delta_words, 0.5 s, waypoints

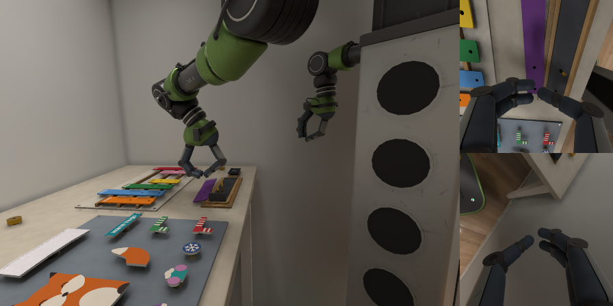R 265 85 815, -31 85 43, -49 -53 69, 6, tips 0 -13 146, 12 11 147, -12 11 147. L -76 165 597, 0 100 0, 99 0 -17, 3, tips 0 10 129, 12 -10 131, -12 -11 131. Base. Camera 218, -1 17 99, 100 3 0

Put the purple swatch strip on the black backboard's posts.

R close 1t500500500i500499499m500499499 L left 1 down 10 away 10 tipnear 1 ccw 2 tipright 3 open 37t500520500i500483500m500479500 B500500500
